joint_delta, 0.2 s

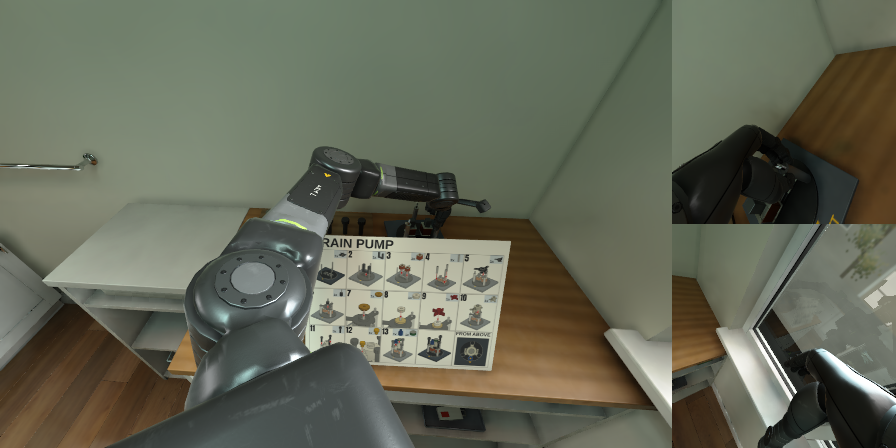R joints 107 49 -65 108 -100 103 -125, 442 -211 1308, 0 0 -100, 100 0 0, 96, tips 15 -12 123, 21 106 124, 4 106 125, -13 107 122, -28 104 102. L joints 77 56 -97 64 54 -49 65, 589 519 931, 2 3 -100, -80 -60 -4, 6, tips 15 -36 124, 23 -58 125, 6 -55 125, -10 -43 56, -22 -42 51. Torso joints 384. Base. Head 65 41. Camera 28 77 1485, 32 69 -65, 91 -42 0

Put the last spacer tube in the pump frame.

L499499499499501501499494t500501500i501500500m501500500r500501500l500500500 B500500500
